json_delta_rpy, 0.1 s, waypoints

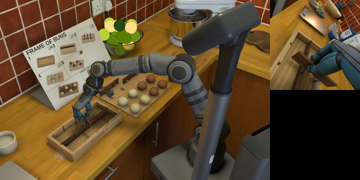R 406 366 91, 0 0 -100, -9 100 0, 1, tips 13 30 104, 21 43 106, 5 44 106. Base. Camera -422 614 927, 67 -39 -63, -51 -86 0

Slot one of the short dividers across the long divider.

{"arm": {"position": {"x": -31.8, "y": 44.4, "z": -6.0}, "rotation": {"roll": 0.3, "pitch": 0.1, "yaw": 15.3}, "thumb": {"thumb_x": 1.3, "thumb_y": 7.8, "thumb_z": -2.6}, "index": {"index_x": -1.5, "index_y": -4.6, "index_z": -1.7}, "middle": {"middle_x": -0.1, "middle_y": -3.6, "middle_z": -1.8}}, "base": {"forward": 0.5, "left": -0.1, "turn_left": 0.0}}
